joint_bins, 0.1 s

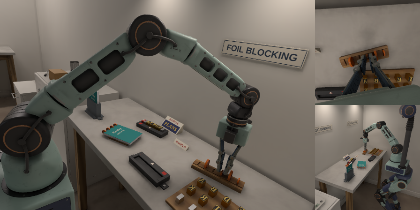R joints 17 44 -8 76 6 61 -43, 582 -224 50, 0 0 -100, 29 -96 0, 13. Torso joints 260. Base. Camera 13 -504 491, 59 72 -37, 80 -60 10

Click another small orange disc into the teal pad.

128 129 128 128 128 128 128 0 128 128 128 128
